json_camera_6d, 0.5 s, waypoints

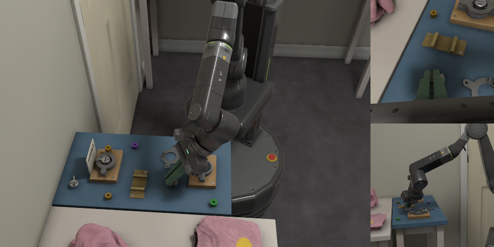R -43 155 1199, -62 67 40, -31 -68 66, 4. Base. Camera 1792, 0 -69 -72
{"arm": {"position": [-0.043, 0.155, 1.199], "rotation": [-0.715, -0.287, -0.637, -0.315, -0.682, 0.660], "gripper": 0.004}, "base": [0.000, 0.000, 0.000]}

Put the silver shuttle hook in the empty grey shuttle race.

{"arm": {"position": [-0.029, 0.129, 1.186], "rotation": [-0.404, -0.250, -0.880, -0.742, -0.474, 0.475], "gripper": 0.000}, "base": [0.000, 0.000, 0.000]}
